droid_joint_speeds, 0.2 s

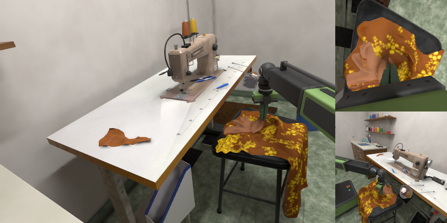R joints 57 207 0 -90 8, 447 -609 585, 0 0 -100, -91 -42 0, 2. Torso joints 341. Camera 318 400 1175, 52 -71 -47, -84 -53 -14

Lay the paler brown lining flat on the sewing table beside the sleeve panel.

[0.00, 0.000, 0.00, 0.00, 0.00, 0.99, 0.005]
